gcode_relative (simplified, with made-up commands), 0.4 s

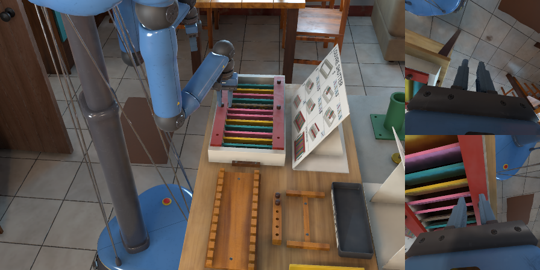R 334 -57 111, 0 -1 -100, -87 49 0, 28. L 351 331 147, 6 3 -100, 24 97 4, 20. Base. Camera -171 -1277 1118, 24 71 -66, 93 -36 -6

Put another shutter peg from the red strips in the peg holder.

T1 G91 G1 X1.9 Y27.6 Z-22.3
